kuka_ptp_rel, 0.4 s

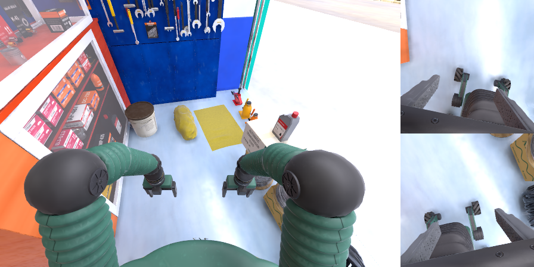R joints -9 24 -4 127 3 29 3, 403 -167 747, 0 0 -100, 0 -100 0, 100. L joints -1 24 4 127 -3 29 6, 404 172 747, 0 0 -100, 0 -100 0, 100. Torso joints 491. Base. Head 0 47. Camera 115 -2 1478, 68 0 -73, 0 -100 0

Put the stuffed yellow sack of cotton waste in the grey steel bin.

R: PTP_REL {A1 0.15, A2 0.27, A3 0.05, A4 -0.28, A5 0.06, A6 0.10, A7 -0.16}
L: PTP_REL {A1 -0.10, A2 0.25, A3 -0.03, A4 -0.30, A5 -0.04, A6 0.14, A7 0.10}
SET_base({forward 7.5, left -5.3, turn_left 1.06})
